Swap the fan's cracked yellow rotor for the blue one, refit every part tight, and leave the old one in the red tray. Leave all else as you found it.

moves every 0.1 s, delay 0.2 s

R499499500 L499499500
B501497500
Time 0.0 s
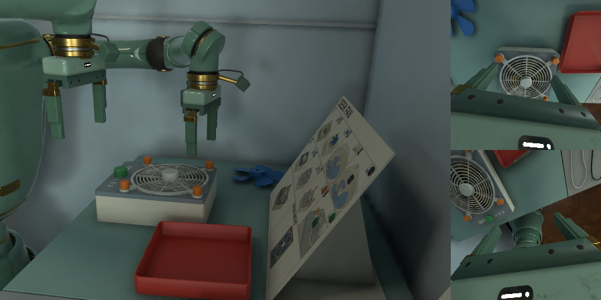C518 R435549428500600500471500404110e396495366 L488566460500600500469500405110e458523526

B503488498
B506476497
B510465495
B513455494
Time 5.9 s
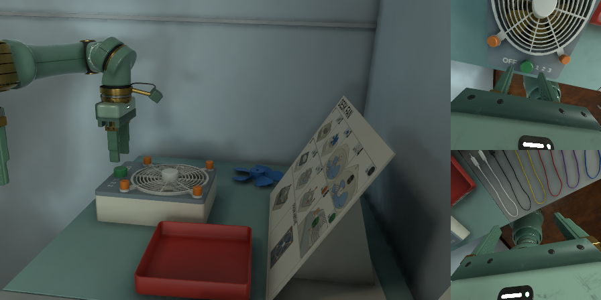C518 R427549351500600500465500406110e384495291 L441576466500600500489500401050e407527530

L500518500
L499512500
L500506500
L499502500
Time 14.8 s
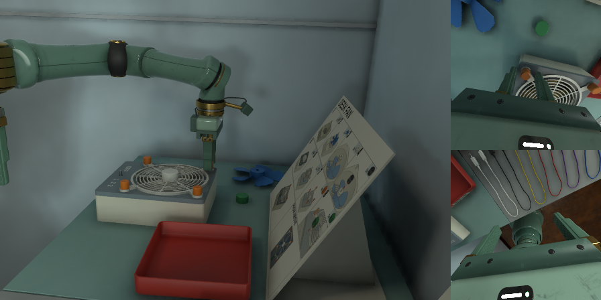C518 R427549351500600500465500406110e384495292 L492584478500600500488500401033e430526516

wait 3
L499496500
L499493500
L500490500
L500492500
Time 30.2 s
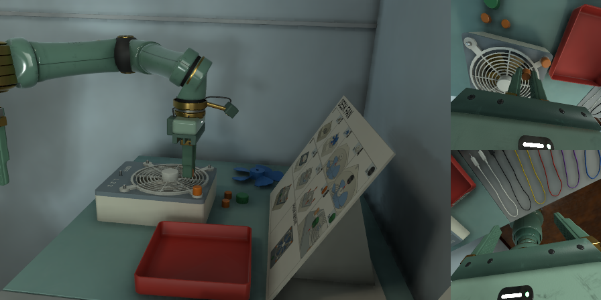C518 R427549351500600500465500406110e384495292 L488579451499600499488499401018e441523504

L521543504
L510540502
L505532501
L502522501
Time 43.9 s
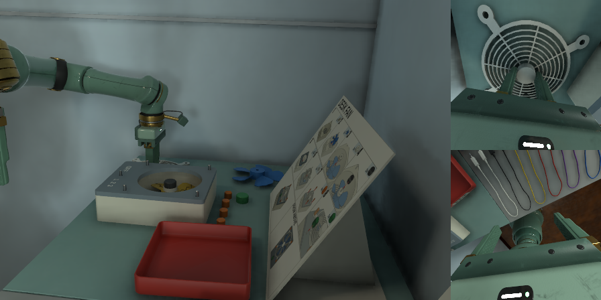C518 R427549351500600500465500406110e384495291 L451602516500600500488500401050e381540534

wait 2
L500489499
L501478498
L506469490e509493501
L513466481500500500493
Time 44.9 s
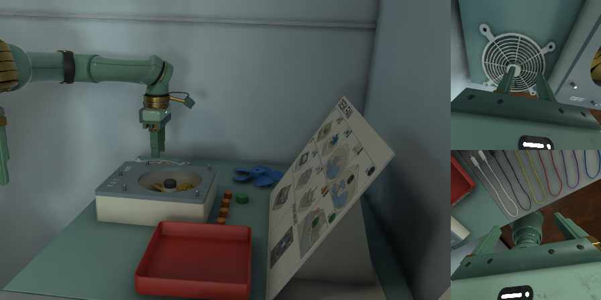C518 R427549351500600500465500406110e384496291 L459586504500600500488500401043e392533534

L526489462
L522491467
L517493474
L512495482
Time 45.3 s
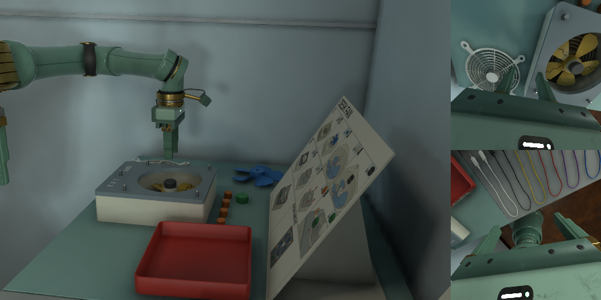C518 R427549351500600500465500406110e384496291 L470582488500600500488500401043e409527529

L506497491
hold
hold
hold
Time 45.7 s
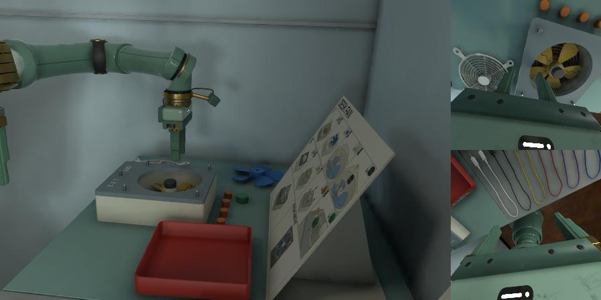C518 R427549351500600500465500406110e384496291 L473580483500600500488500401043e414526526

hold
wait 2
L500508500
L501516500
L500517500
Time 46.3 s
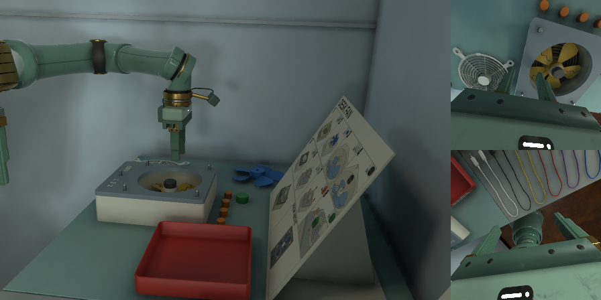C518 R427549351500600500465500406110e384496291 L473582483500600500488500401043e414526526

L500514501
L499509501
L499505500
hold
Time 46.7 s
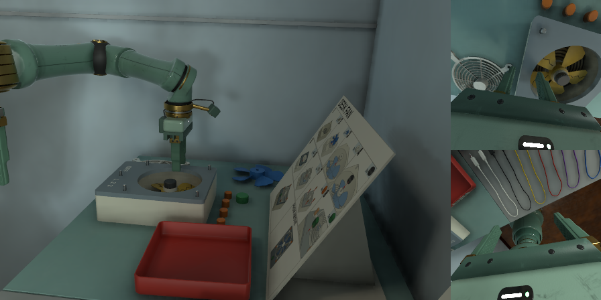C518 R427549351500600500465500406110e384496291 L473588483500600500488500401043e415526526

L500500500
L500499500500500500460
L500499500500500500460
L500499500500500500460
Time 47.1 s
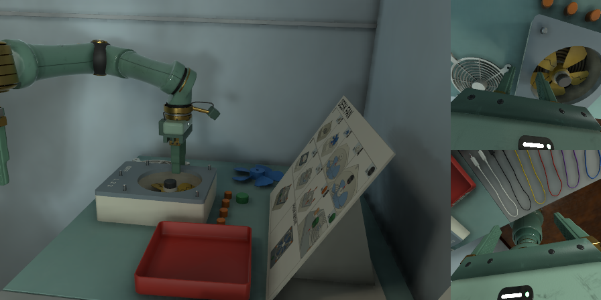C518 R427549351500600500465500406110e384496291 L473589483500600500488500401043e415527526

L499500500500500500479
hold
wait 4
L500487500
L500474500
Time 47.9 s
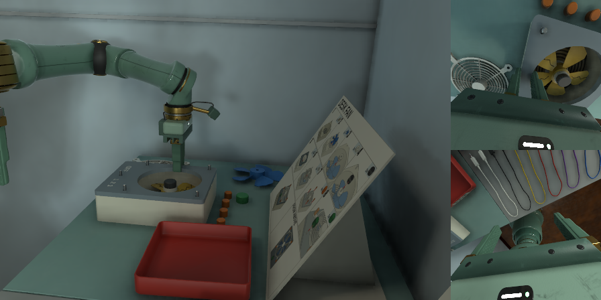C518 R427549351500600500465500406110e384496291 L473589483500600500488500401021e415527526

L498460497
L495455491
L487469475
L479489460
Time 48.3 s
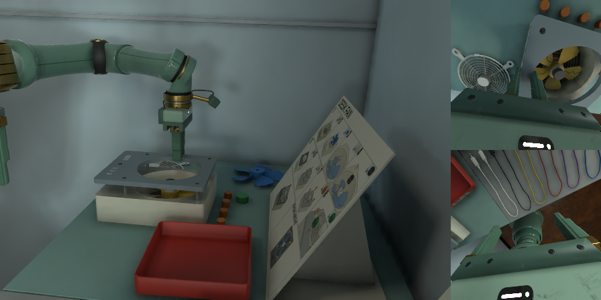C518 R427549351500600500465500406110e384496291 L473576482500600500488500401021e415525526

L475503452e515494492
Re499499500 L474509451e517491490
L473511451e521491488
L473511451e525492482
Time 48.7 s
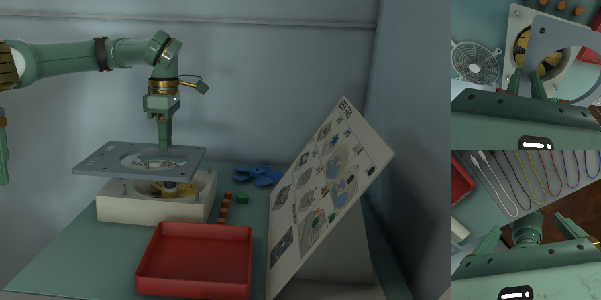C518 R427549351500600500465500406110e384495292 L464573466501600501488501401021e421522523

L474511451e528491478
L473512451
L473519453
L476527457
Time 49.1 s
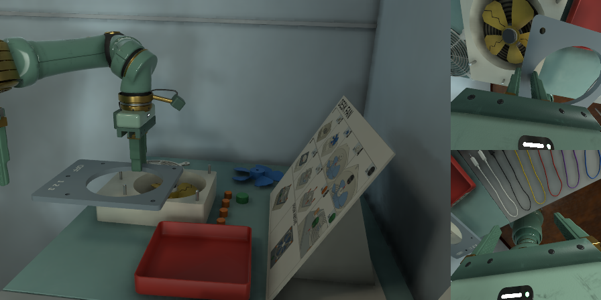C518 R427549351500600500465500406110e384495291 L453578446500600501489501401021e432518513

L481535465
L485540474
L491538486
L496532495
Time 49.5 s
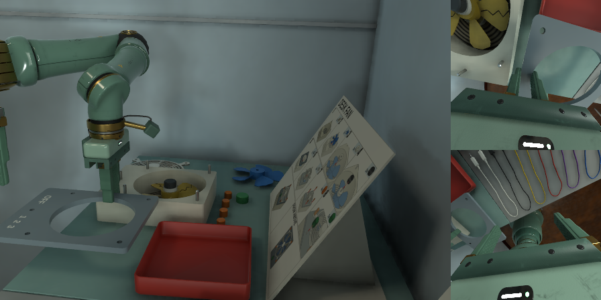C518 R427549351500600500465500406110e384496291 L443590430500600502489502401021e444522499

L498523499
L499515500
L500507500
hold
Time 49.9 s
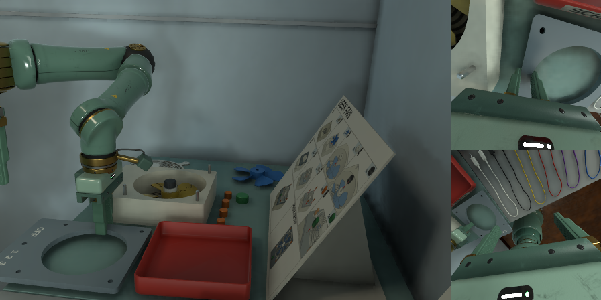C518 R427549351500600500465500406110e384496291 L442602427500600501488501401021e445528497

hold
L499500500500500500514
hold
hold
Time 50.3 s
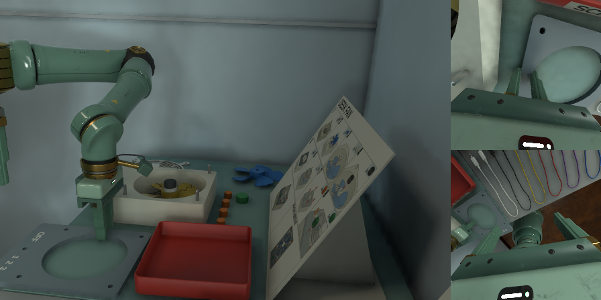C518 R427549351500600500465500406110e384496291 L442604427500600500488500401021e445528497

hold
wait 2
L500489500
L501476501500504500500
L502464503500523500500
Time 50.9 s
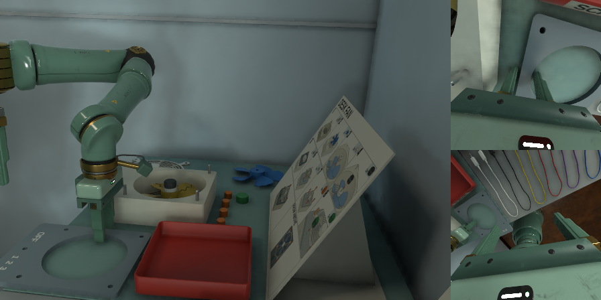C518 R427549351500600500465500406110e384496291 L442602427500600500488500401035e445527497

L505457507500545500511
L512458516500556500500
L519465525500558500500
L526479534501559500500
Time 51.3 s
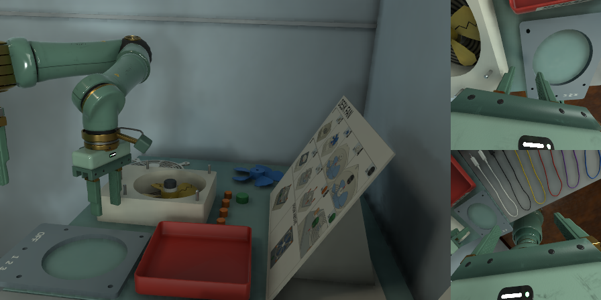C518 R427549351500600500465500406110e384496291 L445586431500600500439500421046e441521503

L530492539501558500500
L532500542501558500500
L532502542501559500500
L529502539501559499500
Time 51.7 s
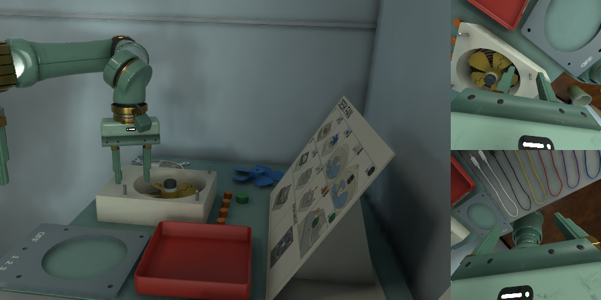C518 R427549351500600500465500406110e384496291 L457580446500600499400500494046e432523514

L526502534501558499500
L520501527501558499500
L514501519500558500500
L507500511500558500500
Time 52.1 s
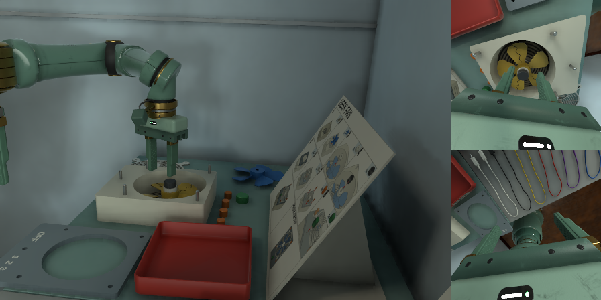C518 R427549351500600500465500406110e384496291 L469581459500600500431500572046e426526519

L502500504500558499500
L500500500500557499500e500500500
L500500500500558499500
L500499500500558499500
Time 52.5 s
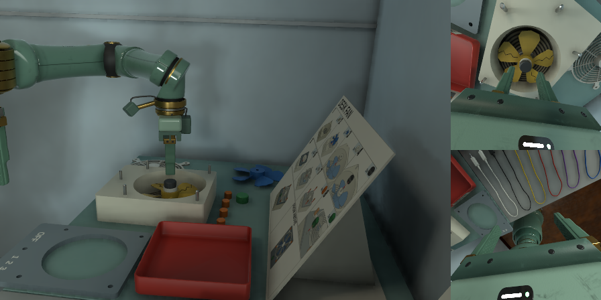C518 R427549351500600500465500406110e384496291 L470581462499600500509500600046e425527519

L499500500500558500500
L499500500500558500500
L499499500500554500500
L500499500500534500500
